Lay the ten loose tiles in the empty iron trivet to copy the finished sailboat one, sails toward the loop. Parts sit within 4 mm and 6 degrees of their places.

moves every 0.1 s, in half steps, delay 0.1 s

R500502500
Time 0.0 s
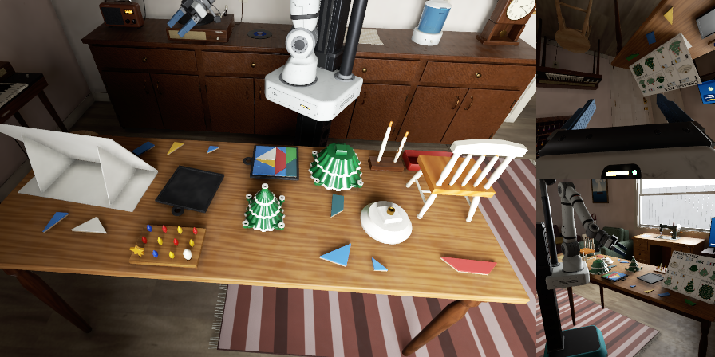C546 R412604546429556457552499414110e523515554

hold
R498504499504498501460
R496504492510492503460
R492504484519486504460
R486506475531476508463
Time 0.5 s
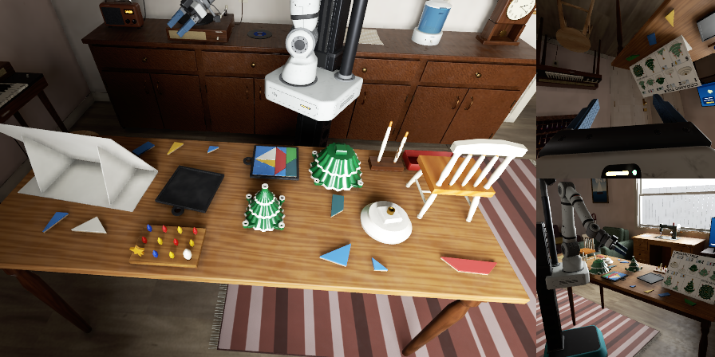C546 R411604545430557457555504417088e523515553

R481506464543466511500
R476506458554458514500
R475506453559450513500
R475506450562446513500
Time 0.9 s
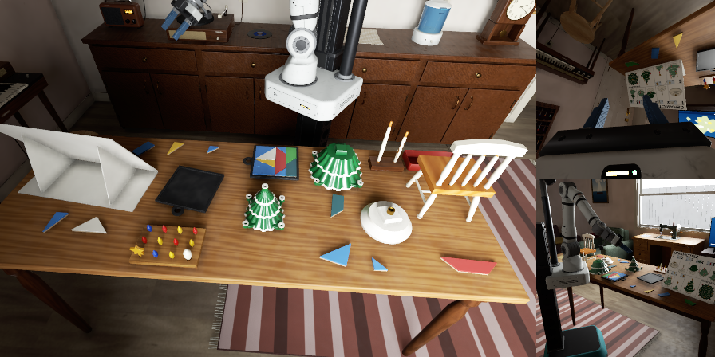C546 R407605537436566461572535440055e519515552

R472508450561442511500
R472506450556440511500
R472506450555438510500
R473506449551436507500
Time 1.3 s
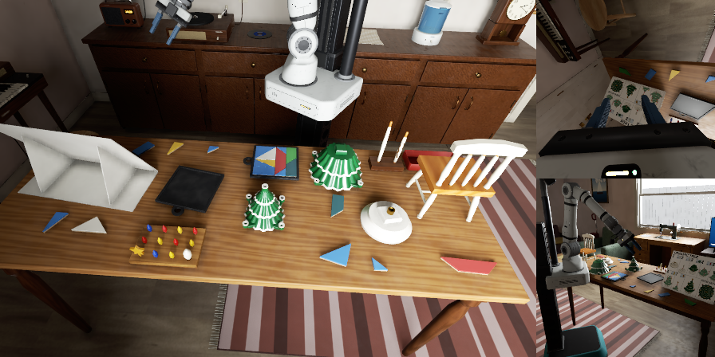C546 R401606526446577467583556496055e512517549

R473506449551434504500
R473508451549432503500
R473506451546432504500
R475514450542430503500
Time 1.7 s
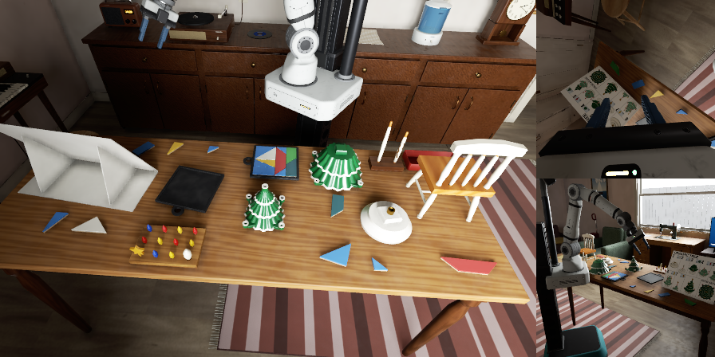C546 R395607516458587474568549555055e502520545

R475526450540430499500
R473550451537428497500
R472574450535428496500
R475598450532426496500
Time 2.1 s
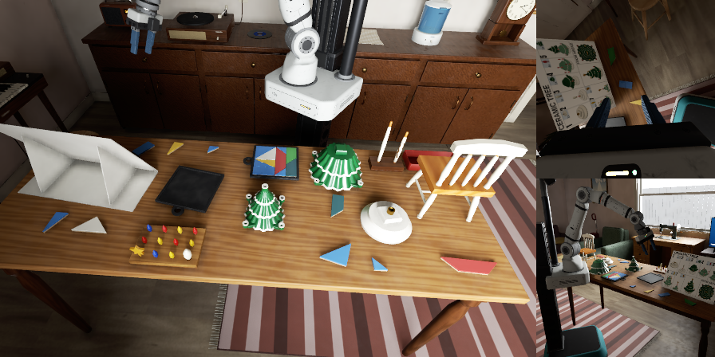C546 R389614505470594482528527592055e487527537

R475612450529426494500
R475618450526426491500
R475620450524424490500
R476620451521424491500
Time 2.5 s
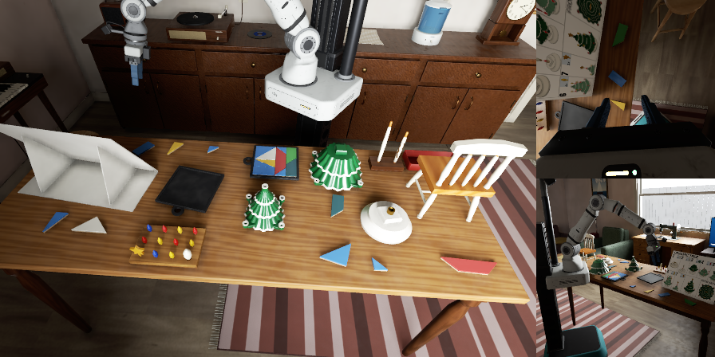C546 R383637494484598490475506597055e469542527

R477620454518428488500
R479618458514436488500
R481614464511446488500
R486596475507460493500
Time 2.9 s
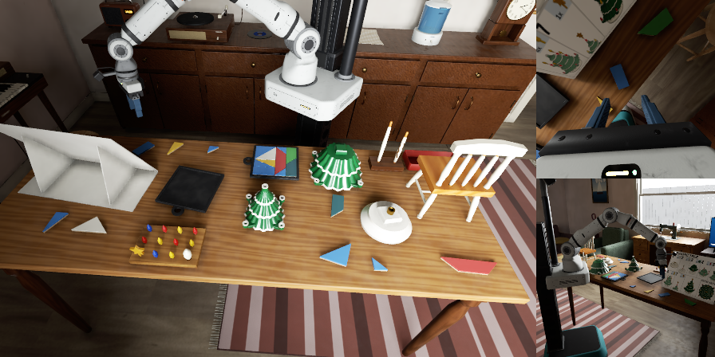C546 R378663485497600497431499572055e454564517

R492576484503474495500
R496550492501486498500
R500528497500494500500
R500510500
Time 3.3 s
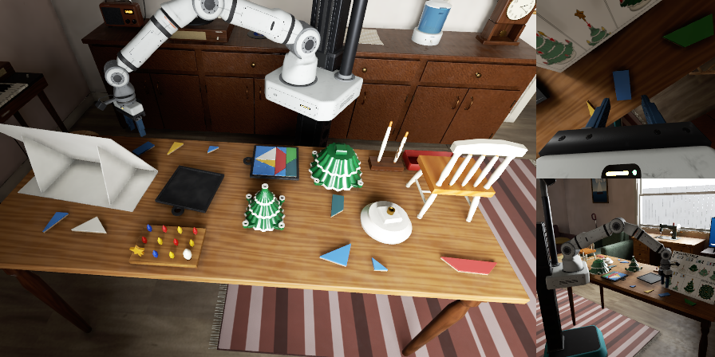C546 R377677481500600500419500559055e450573514

hold
hold
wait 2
R500502500
hold
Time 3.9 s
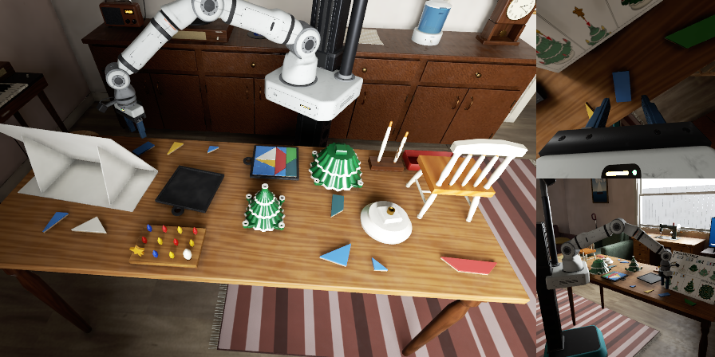C546 R377677481500600500419500559055e450573514

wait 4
R500504500
hold
R500502500
hold
hold
R500504500
R501508498
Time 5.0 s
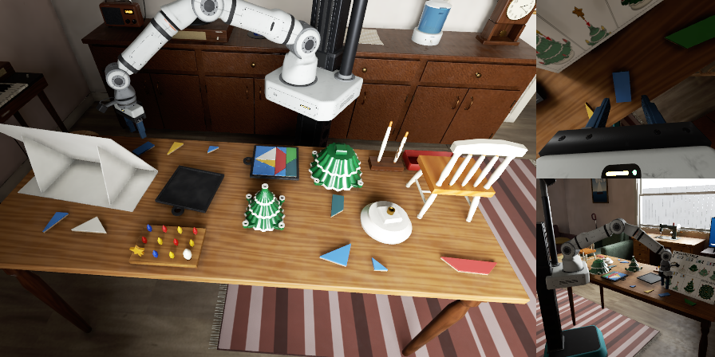C546 R377677481500600500419500559055e450574514

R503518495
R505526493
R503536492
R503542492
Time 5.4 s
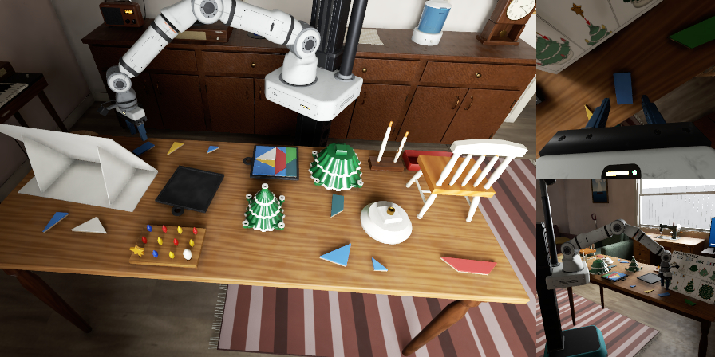C546 R377681480500600500419500559055e449576513

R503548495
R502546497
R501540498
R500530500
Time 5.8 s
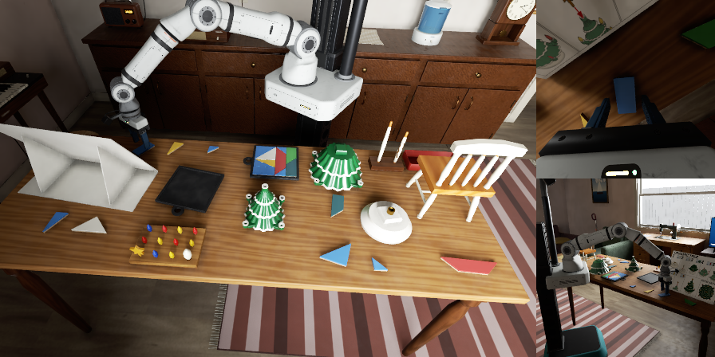C546 R378691479500600500419500559055e448582511

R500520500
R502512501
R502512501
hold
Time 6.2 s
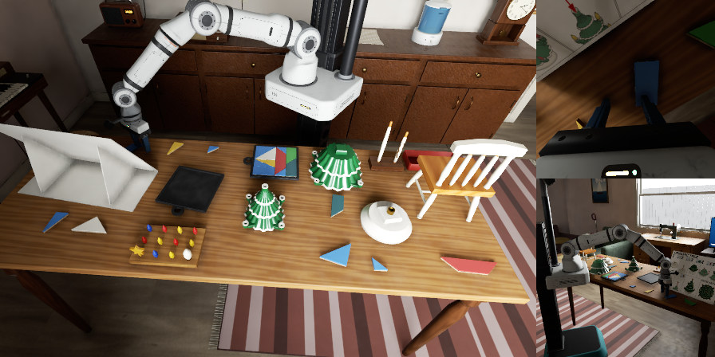C546 R378693479499600500419499559055e447583511

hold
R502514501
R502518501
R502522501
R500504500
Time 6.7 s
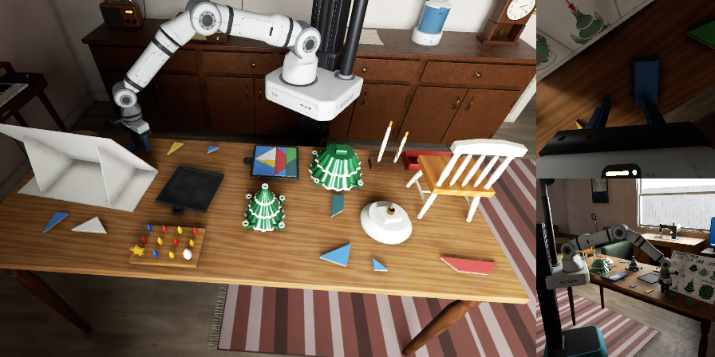C546 R377693479498600500419499559055e447583511

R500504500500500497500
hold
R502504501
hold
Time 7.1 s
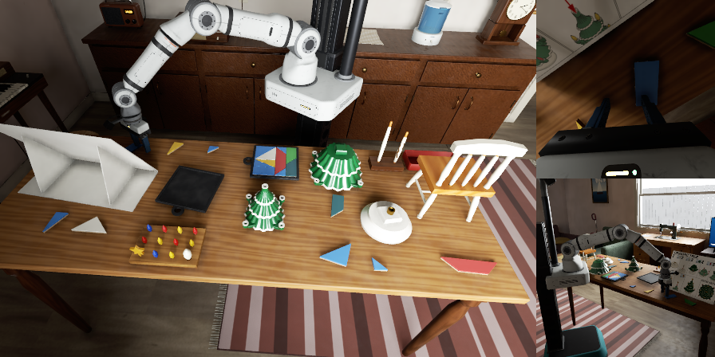C546 R377693479499600500419499559055e447583511

hold
R503500502
R502496501
R499484502
R494474501
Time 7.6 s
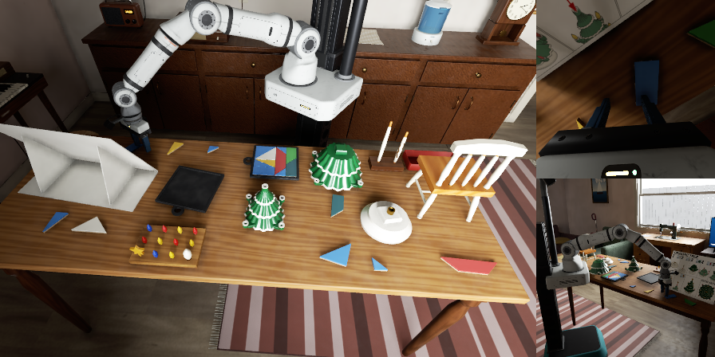C546 R378692479500600500419500559055e448582511

R484470501
R473474500
R460488501
R454504502
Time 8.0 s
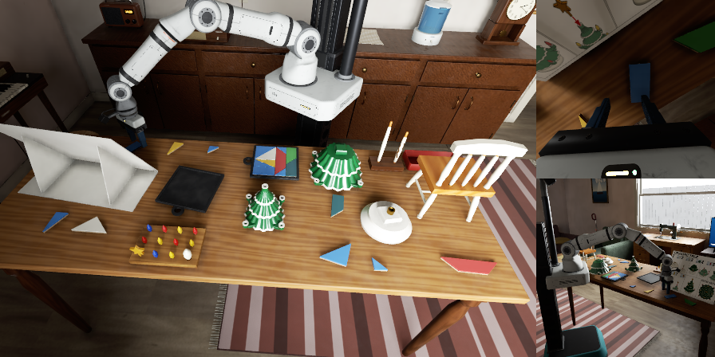C546 R373686479500600500419500559055e447584512

R462514502500502500500
R473518500
R487514501
R494508501
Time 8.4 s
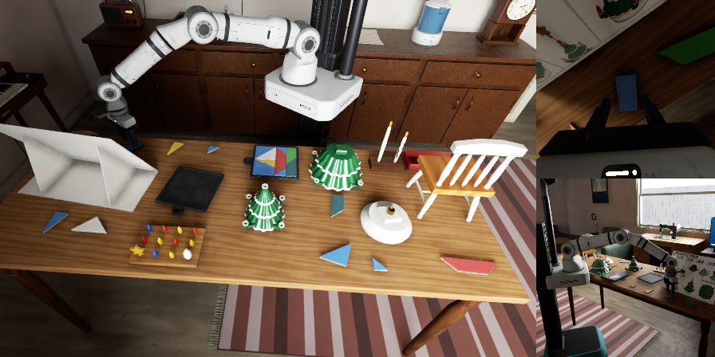C546 R366688480500600500420500560055e444592512

hold
R500502500
hold
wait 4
R501506498
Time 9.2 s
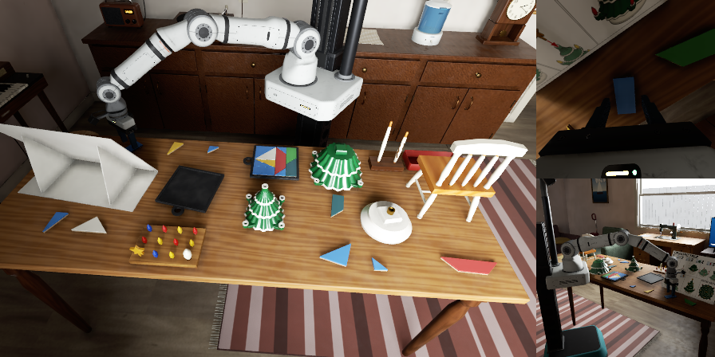C546 R366689480500600500420500560055e444593512

R501512498
R501520498
R500526500
R500524500
